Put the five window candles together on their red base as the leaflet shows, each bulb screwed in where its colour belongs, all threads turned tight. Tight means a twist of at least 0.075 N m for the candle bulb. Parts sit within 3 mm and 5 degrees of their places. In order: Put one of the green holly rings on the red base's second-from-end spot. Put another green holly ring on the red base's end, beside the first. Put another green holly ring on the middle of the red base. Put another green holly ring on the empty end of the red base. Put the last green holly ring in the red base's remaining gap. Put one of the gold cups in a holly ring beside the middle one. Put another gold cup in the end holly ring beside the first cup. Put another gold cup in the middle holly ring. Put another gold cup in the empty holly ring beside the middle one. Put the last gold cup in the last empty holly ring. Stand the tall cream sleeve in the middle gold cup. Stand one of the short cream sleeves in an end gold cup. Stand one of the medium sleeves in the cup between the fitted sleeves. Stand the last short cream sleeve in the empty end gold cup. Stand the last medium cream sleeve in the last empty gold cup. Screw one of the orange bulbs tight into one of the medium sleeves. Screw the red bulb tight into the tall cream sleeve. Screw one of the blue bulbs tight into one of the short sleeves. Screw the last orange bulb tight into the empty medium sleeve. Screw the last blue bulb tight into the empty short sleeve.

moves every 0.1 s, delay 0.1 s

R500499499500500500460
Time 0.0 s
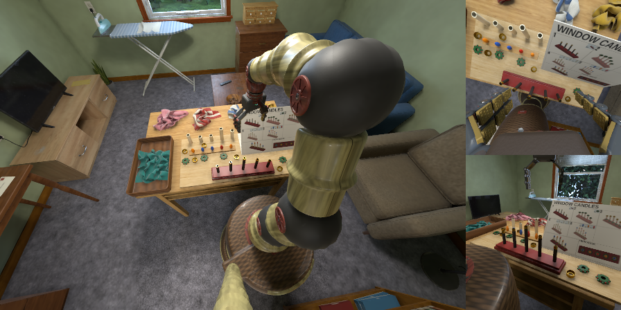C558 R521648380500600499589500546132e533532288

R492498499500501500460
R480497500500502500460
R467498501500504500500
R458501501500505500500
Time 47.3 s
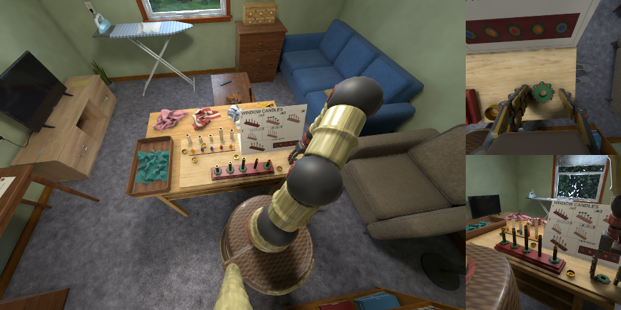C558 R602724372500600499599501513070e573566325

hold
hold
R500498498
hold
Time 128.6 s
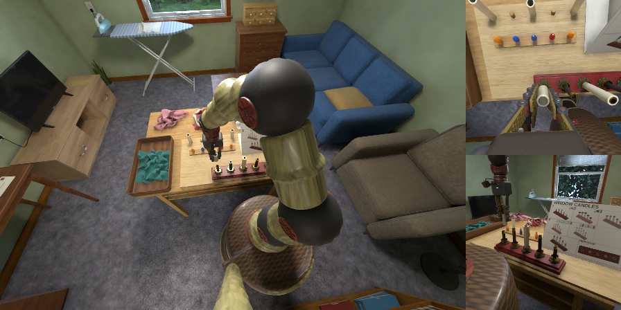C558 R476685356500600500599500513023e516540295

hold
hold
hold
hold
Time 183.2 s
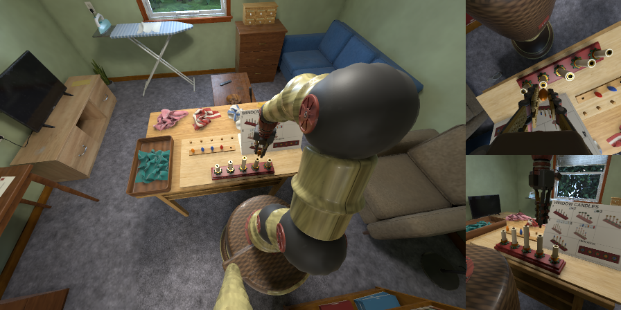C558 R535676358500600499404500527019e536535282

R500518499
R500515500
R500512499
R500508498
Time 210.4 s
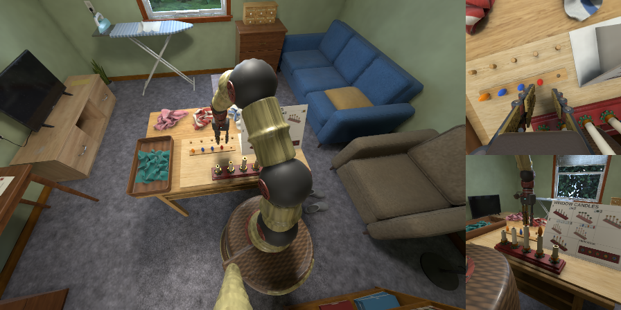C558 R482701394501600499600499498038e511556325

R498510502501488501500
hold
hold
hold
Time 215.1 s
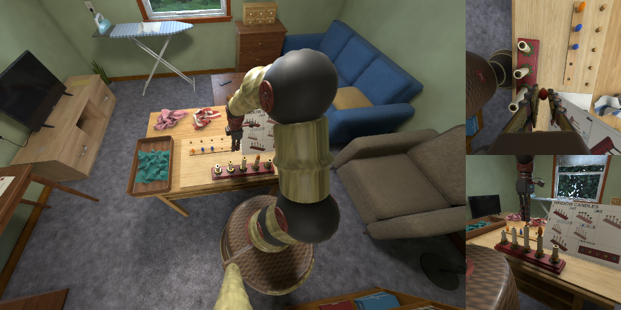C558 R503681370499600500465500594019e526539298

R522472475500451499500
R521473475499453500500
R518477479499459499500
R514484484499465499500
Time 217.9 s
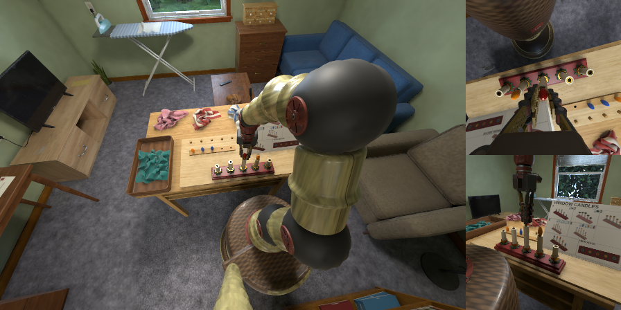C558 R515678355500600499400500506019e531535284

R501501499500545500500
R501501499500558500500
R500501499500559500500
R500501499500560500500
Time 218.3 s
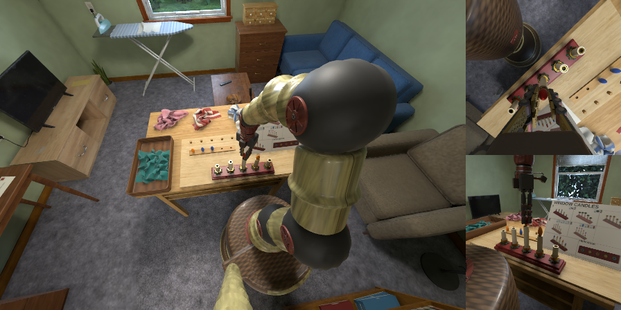C558 R515678356500600499421500561019e532535284

R500501499500560500500
R500501499500559500500
R500501499500559500500
R500501499500559501500
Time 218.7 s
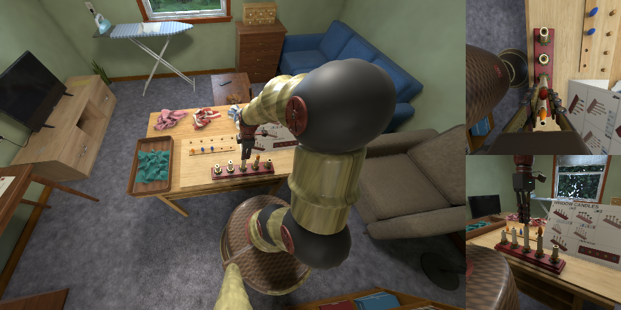C558 R515678356500600499492501600019e531535284

R500501499500560501500
R500501499500560500500
R500501500500559500500
R500501500500559501500
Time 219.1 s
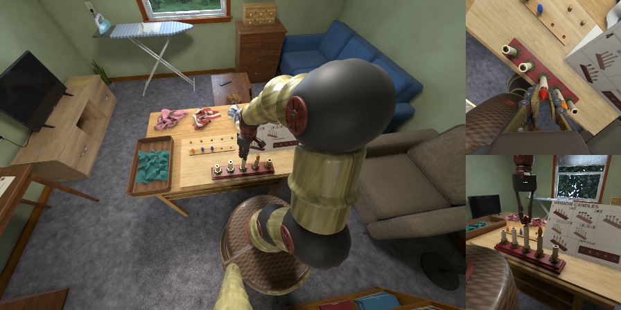C558 R515679355500600499568500573019e531535284

R500500500500559501500
R500500500500560500500
R500500500500559500500
R500500500501559501500
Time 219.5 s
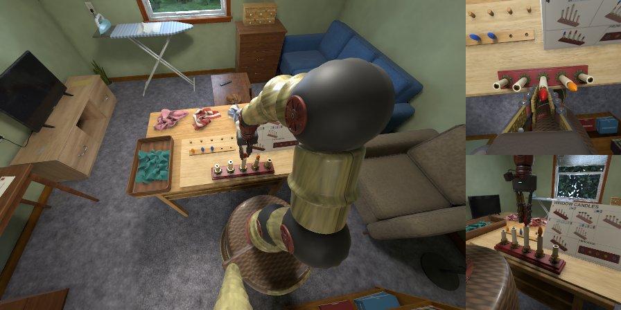C558 R515679355501600499600499500019e531535285

R500500500501559501500
R500500500500560500500
R500500500500560500500
R500500500501559500500
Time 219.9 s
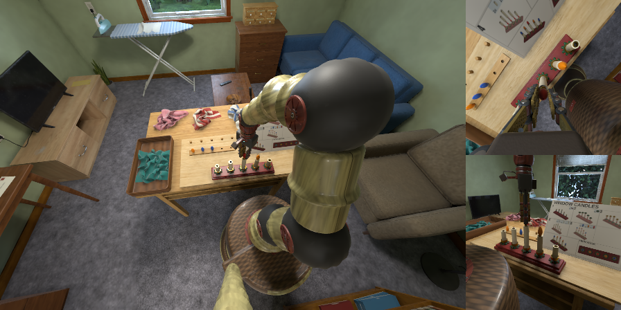C558 R515679355500600499568499427019e531535285

R501500500501559501500
R501500500501559501500
R501500500500560500500
R501500500500560500500
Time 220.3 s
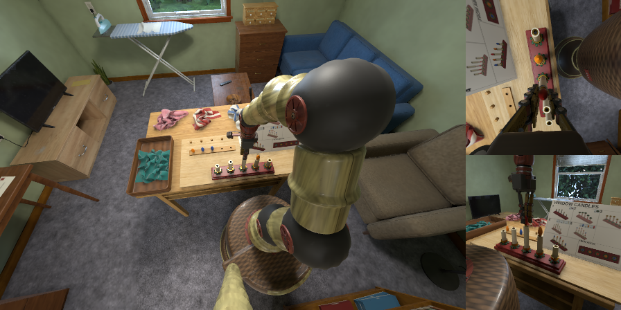C558 R515679355500600499492499400019e532535285

R501500500500559500500
R501500500501559500500
R501500500500556500510
R501500500500537500500
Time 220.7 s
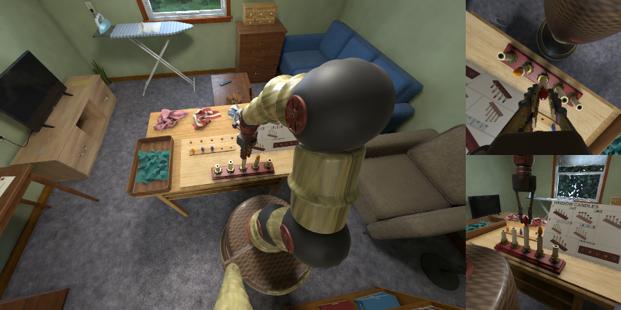C558 R515679355500600499422500438019e532535285

hold
hold
R501499499
hold
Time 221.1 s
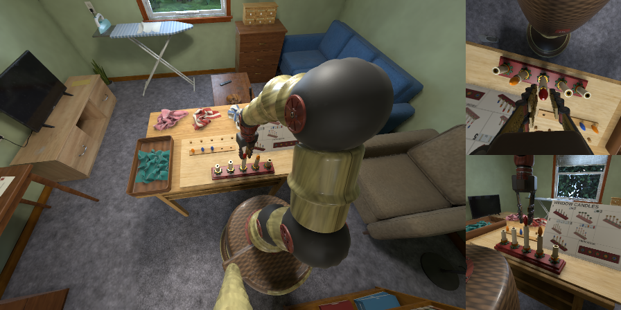C558 R515679355500600499410499457030e531535285

R501498499500497500500
R501498499500477500500
R500499499500456500500
R500499499501443500500
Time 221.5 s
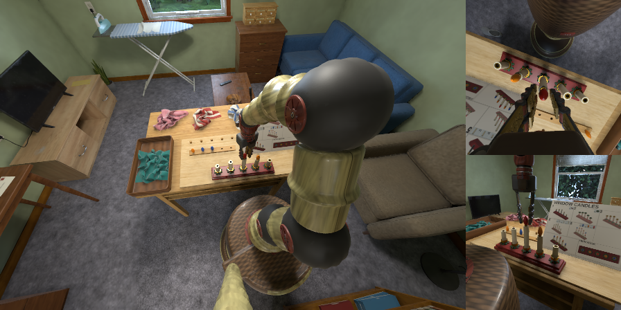C558 R516679355500600499420499439030e531535285

R501499499500441500500
R501498499500441500500
R501498500500441500500
R501498500500441501500
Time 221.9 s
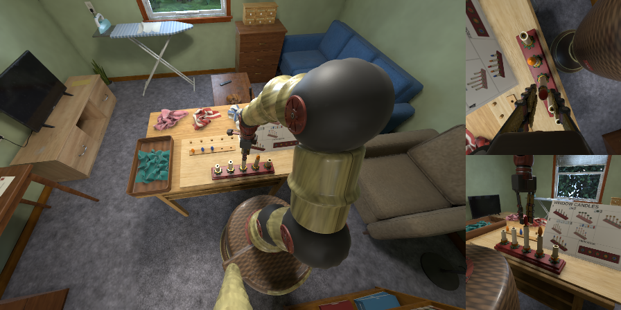C558 R515679355500600499490499400030e531535284

R501499499500440500500
R501499499500440500500
R501499499500441500500
R501498499500441500500
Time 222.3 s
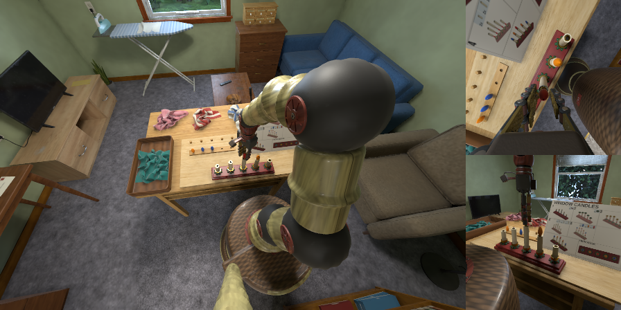C558 R515679355500600499568500426030e531535284

R501498499500441500500
R500498499500441500500
R501499500500441500500
R501499500500441500500
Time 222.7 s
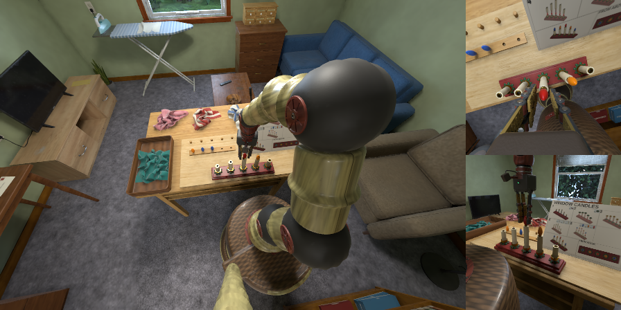C558 R515679355500600499600500500030e532535284

R501499499500441500500
R500498499500440500500
R501498499500440500500
R501498499500441500500
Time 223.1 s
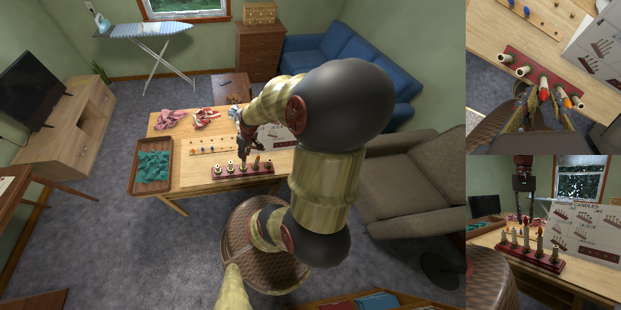C558 R515679355500600499567501574030e532535284

R501499499500441500500
R500499499500441500500
R501499500500441500500
R501498500500441500500
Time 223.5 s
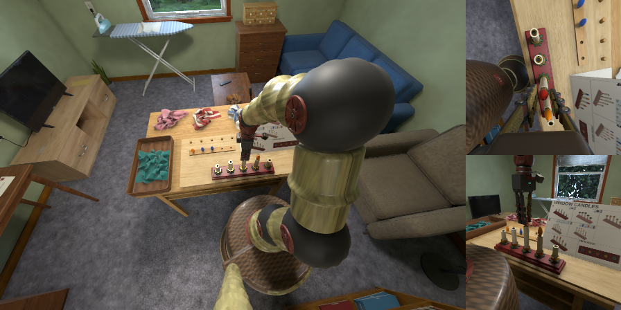C558 R515679355500600499490501600030e531535284

R501498499500444501500
R500498499500463501500
R501499499
hold
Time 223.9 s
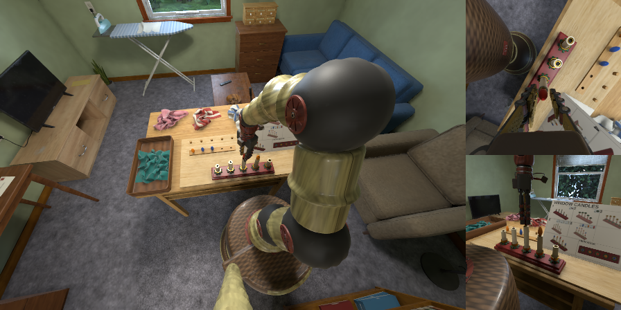C558 R515679355500600499433501574030e532535284

R501499499501500500485
hold
hold
hold
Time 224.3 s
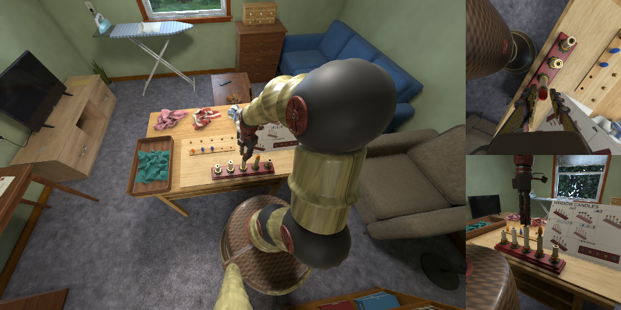C558 R515679355500600500433500574030e532535284

hold
hold
hold
hold
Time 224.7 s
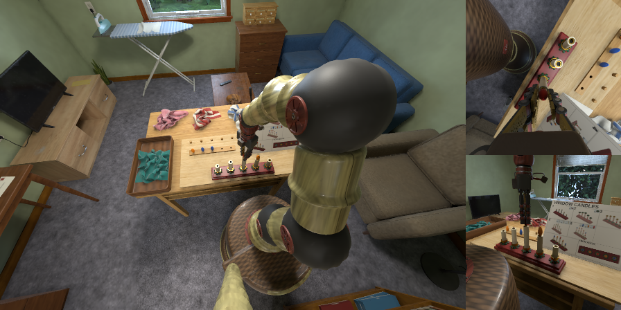C558 R515679355500600500433500574020e532535284

R501499500500504500493
R501499500500523500500
R501499500500545500500
R501499499500557500500
R501499499500559500504
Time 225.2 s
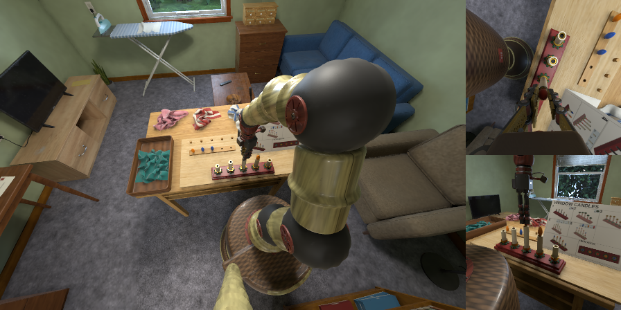C558 R515679355500600500458500591020e532535284

R501499499500559500500
R501499499500559500500
R501499499500559501500
R501499499500560501500
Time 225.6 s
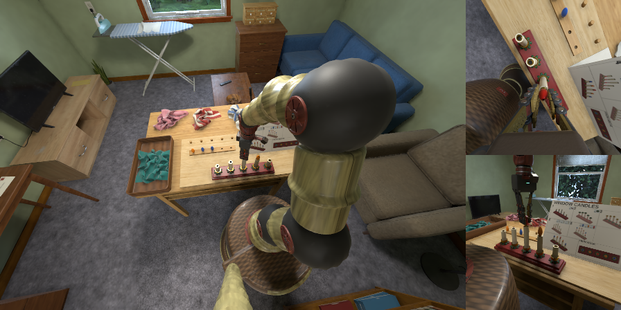C558 R516679355500600500539500592020e532535284

R500499499500560501500
R500499499500559500500
R500499499500559501500
R500499499500559501500
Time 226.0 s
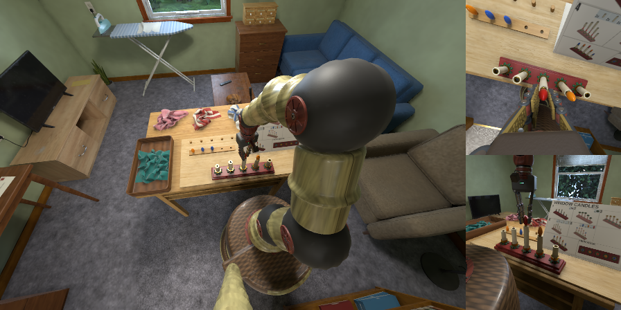C558 R515679355501600500594500533020e531535284

R500499499500560501500
R500499500500559501500
R500499500500559501500
R500499500500559500500
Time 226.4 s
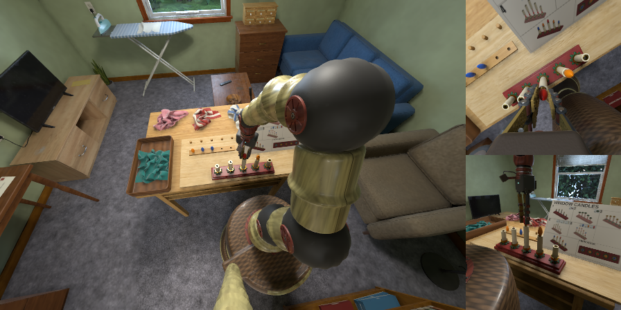C558 R515679355500600499588500452020e531535284

R500499500500560500500
R500499500501560501500
R500499500501560501500
R500499500500559500500
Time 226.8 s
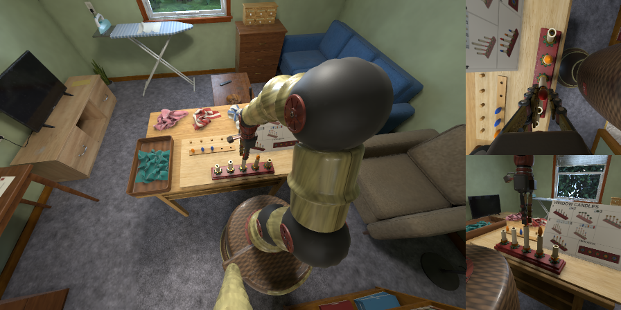C558 R515679355500600499523499403020e531535285

R500499500500559500500
R500499500501559500500
R500499500501560500500
R500499500500556500500
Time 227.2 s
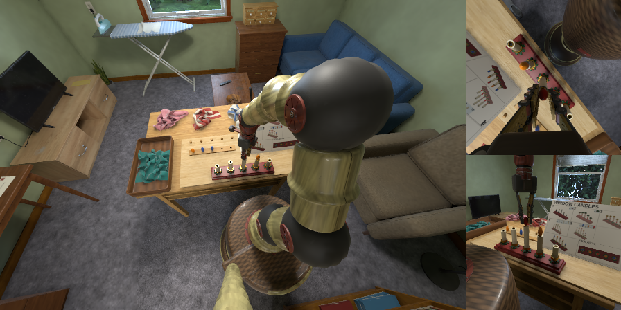C558 R515679355500600499444499417020e531535285

R500499500500536500500
hold
R501499500501502500500
hold
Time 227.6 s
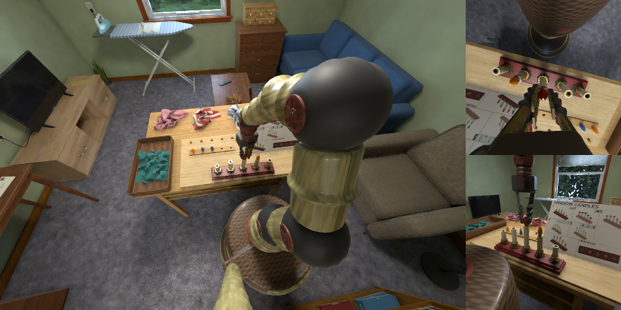C558 R515679355500600499410500457020e531535285

hold
R501499500500500500510
hold
hold
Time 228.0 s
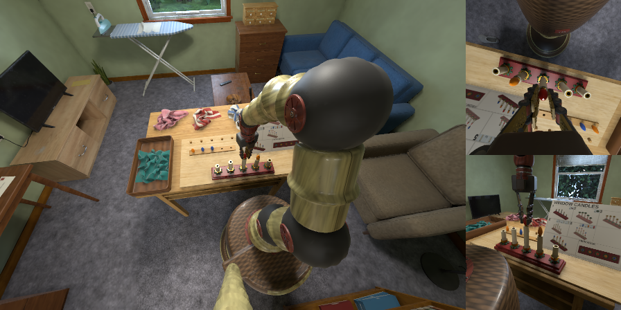C558 R515679355500600499410499457020e531535285

hold
hold
hold
R501498499500487500500
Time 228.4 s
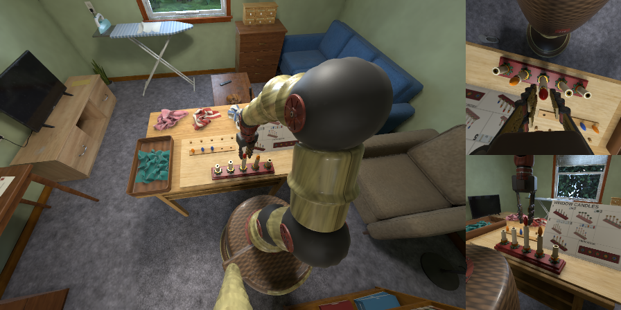C558 R515680355500600499410500457030e531535285

R500498499500465500500
R500499499501448500500
R501499499500442500500
R501498499500441500500
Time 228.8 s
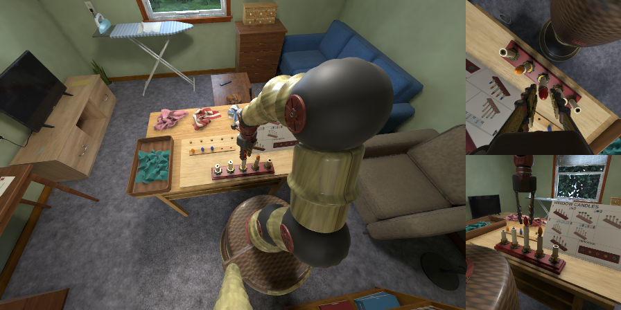C558 R515680355500600500442500418030e531535285

R501498499500441500500
R501499499500441501500
R501499499500440500500
R501499499500440500500
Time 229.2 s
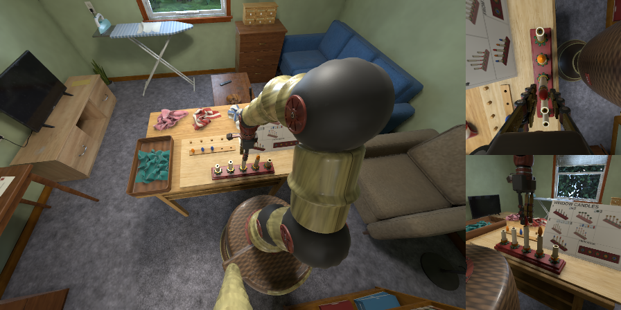C558 R515679355500600499521499402030e531535284

R501498499500441500500
R501498499500441500500
R501498500500441500500
R501499499500441500500
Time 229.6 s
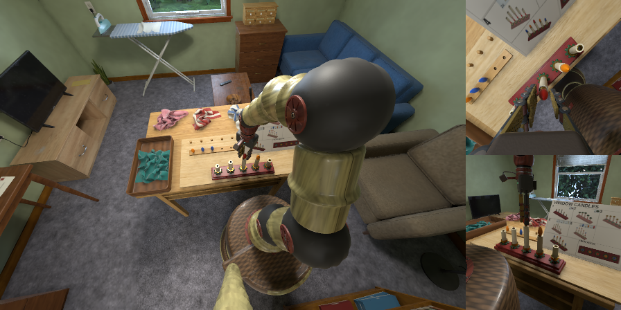C558 R515679355500600500587500451030e532535284

R501499499500441500500
R501499499500441500500
R500498500500440500500
R500498500500440500500
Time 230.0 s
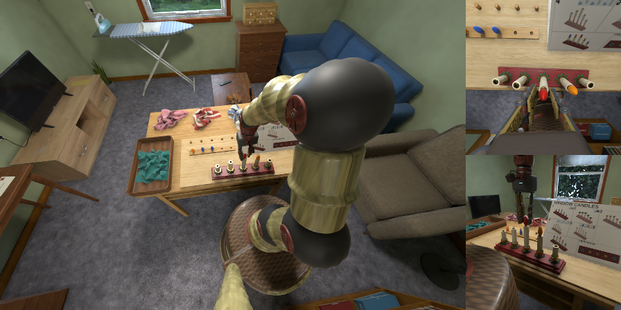C558 R516679355500600499595500531030e532535284

R501498499500441500500
R501499499500441500500
R501499499500441500500
R501499499500441500500
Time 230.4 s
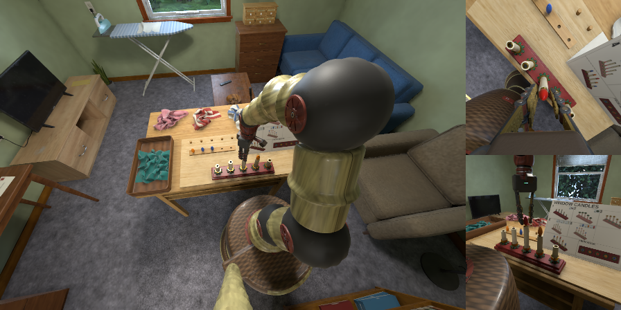C558 R515679355500600499541501591030e531535285

R501498499501441500500
R501498499501441500500
R500498499500440500500
R500499499500453500500
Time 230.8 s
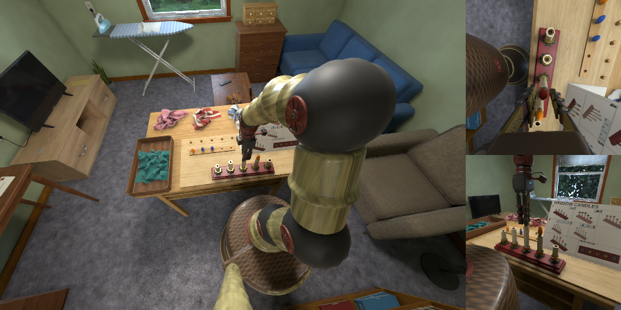C558 R516679355500600500460500592030e532535284

R501499500500475500500
hold
hold
R500499499500501500485
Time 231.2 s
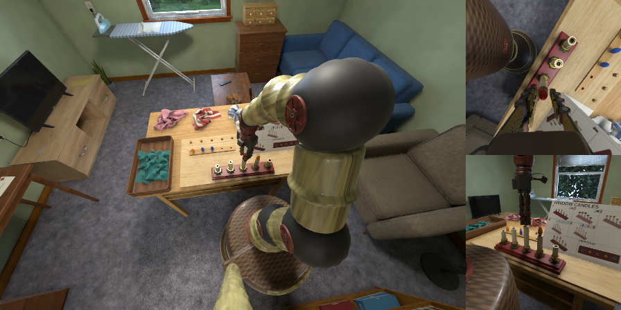C558 R516679355500600499432501574030e531535284

hold
hold
hold
hold
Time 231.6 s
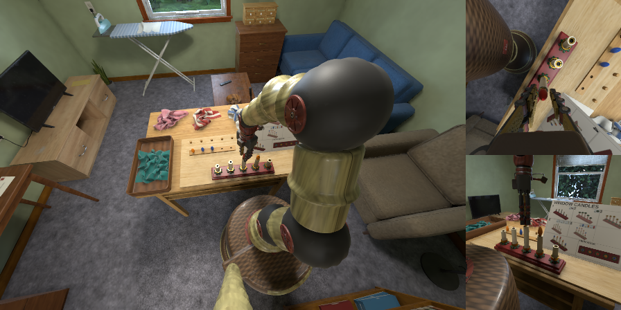C558 R515679355500600499433501574029e531535285

hold
R501498500
hold
R501498500500512500493
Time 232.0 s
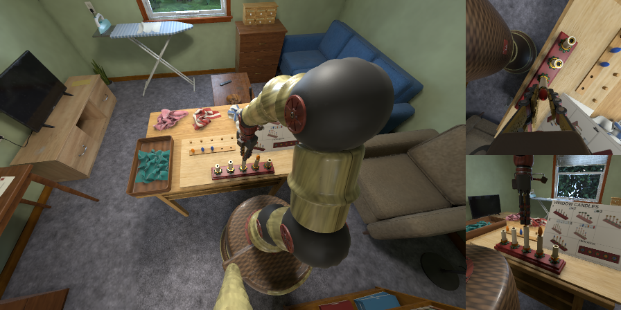C558 R515679355500600499433501574020e531535285

R501498500500534500500
R501498500500552500500
R501498500500558500500
R501498499500559500504
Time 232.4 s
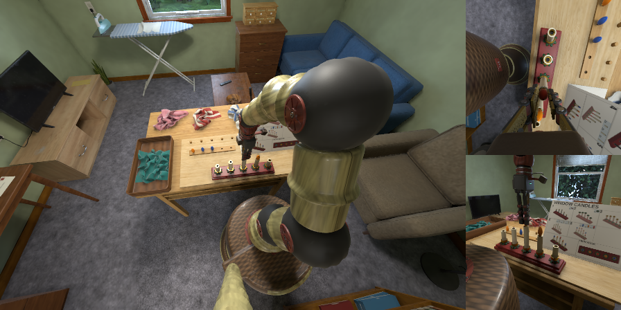C558 R515679355500600499478501597020e531535285

R501498499500559500500
R501498499500560500500
R501498499500560500500
R501498499500559500500
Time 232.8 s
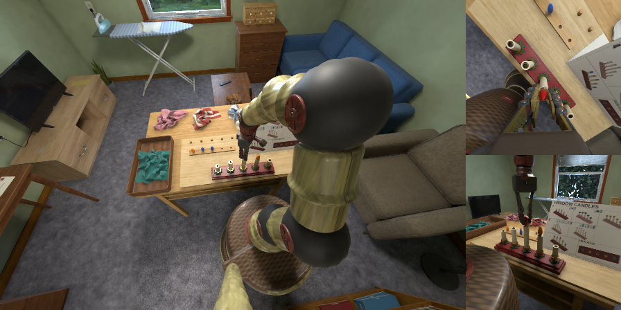C558 R515679355500600499557501582020e531535285

R501498499500559500500
R500498499500559500500
R500498499500560500500
R500498499500560500500
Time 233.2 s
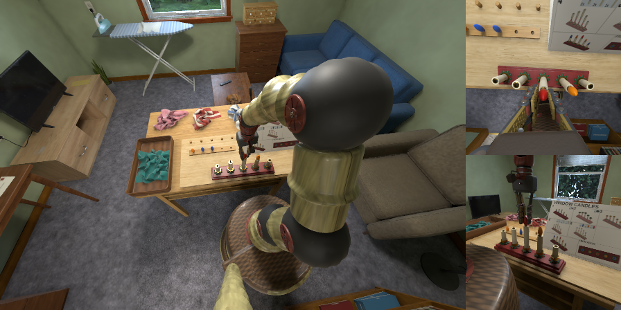C558 R515680355500600499599500513020e531535285

R500498499500559500500
R500498499500559500500
R500499499500559500500
R500499499500560500500
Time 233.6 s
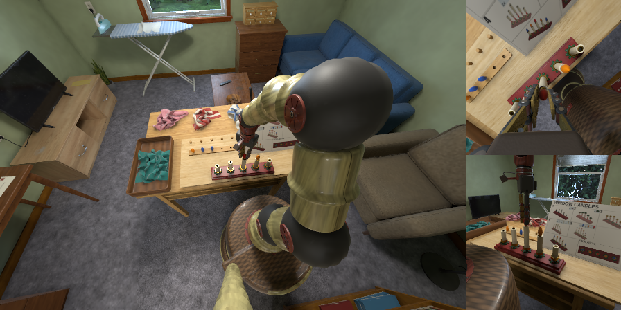C558 R515680355500600499576499435020e531535285

R500499499500559500500
R500499499500559500500
R500499500500559500500
R500499500500560500500
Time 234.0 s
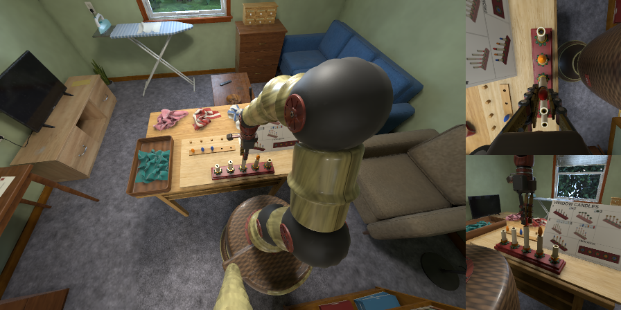C558 R515680355500600499503499400020e531535285

R500499500500560500500
R500499500500559500500
R500499499500559500500
R500499499500547500510
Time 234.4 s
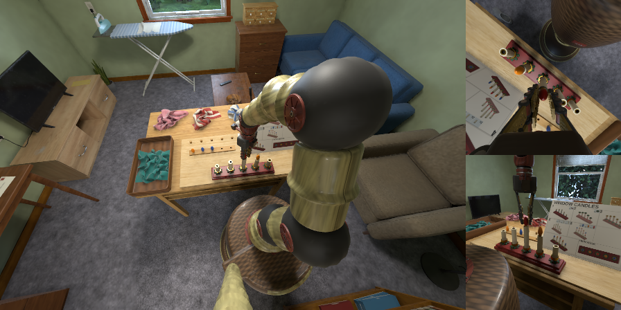C558 R515680355500600499428499431020e531535285

R500499500500525500509
hold
hold
hold
